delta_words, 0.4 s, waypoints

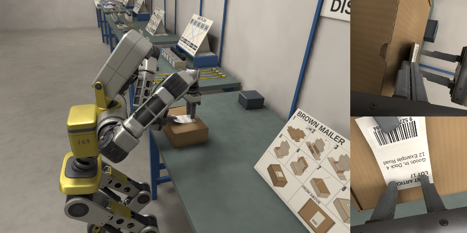R 84 619 1141, 0 100 0, -37 0 93, 36. L 1 624 1104, 73 36 58, 35 -93 14, 0. Base. Camera 724, 1 48 87, 100 -1 0

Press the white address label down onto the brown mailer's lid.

R left 1 down 16 near 1 L right 0 close 1 B500500500
